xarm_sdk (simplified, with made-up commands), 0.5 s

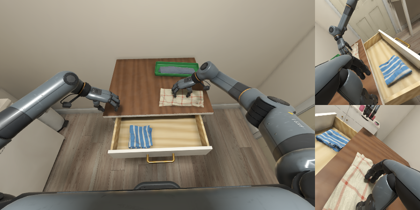R 641 -167 828, 1 1 -100, 15 99 1, 59, tips 17 9 123, 27 84 124, 6 85 124, -16 85 121. L 498 234 902, 0 -5 -100, -9 99 -5, 50, tips 17 -14 123, 27 -80 125, 6 -80 124, -16 -80 121. Base. Head -2 54. Camera 124 -2 1440, 59 -2 -81, -3 -100 0
right.set_servo_cartesian([640.9, -167.3, 827.8, 179.2, 0.4, 171.6])
right.set_gripper_position(525)
right.move_thumb(16.6, 8.8, 123.2)
right.move_index(27.0, 84.2, 124.2)
right.move_middle(5.6, 85.0, 124.0)
right.move_ring(-16.0, 85.2, 121.0)
left.set_servo_cartesian([498.3, 234.2, 902.3, -177.0, 0.0, -174.6])
left.set_gripper_position(439)
left.move_thumb(16.6, -13.8, 123.4)
left.move_index(26.6, -79.9, 124.5)
left.move_middle(5.6, -79.9, 124.3)
left.move_ring(-15.5, -80.0, 121.1)
base.move(0.0, 0.0, 0.0)
head.move(-1.6, 54.0)

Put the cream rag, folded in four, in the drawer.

right.set_servo_cartesian([641.2, -167.5, 821.0, 179.2, 0.4, 171.6])
right.move_thumb(16.7, 8.6, 123.2)
right.move_index(27.0, 84.4, 124.2)
right.move_middle(5.6, 85.2, 124.0)
right.move_ring(-16.0, 85.4, 121.0)
left.set_servo_cartesian([498.1, 234.1, 902.4, -177.0, 0.0, -174.6])
left.set_gripper_position(440)
left.move_thumb(16.8, -14.4, 123.4)
left.move_index(26.7, -79.3, 124.5)
left.move_middle(5.6, -79.1, 124.3)
left.move_ring(-15.7, -79.4, 121.2)
head.move(-1.8, 54.0)
